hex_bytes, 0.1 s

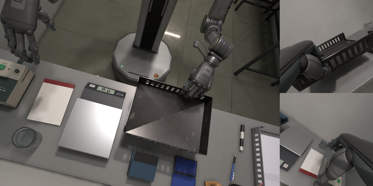R -243 484 350, 0 100 0, -23 0 -97, 114, tips 18 -13 147, 25 124 148, 5 125 149, -15 125 145, -33 123 122. L 303 677 288, -34 89 -32, 35 43 83, 0, tips 18 -48 147, 24 -65 149, 4 -62 148, -14 -59 144, -33 -61 130. Camera 814, 14 92 37, 99 -15 0

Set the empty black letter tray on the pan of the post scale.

8008008008008008000008008008008008008008008008008008008008008008008557BD83A81383282BFFF800800800800800800800800800800800800800800800
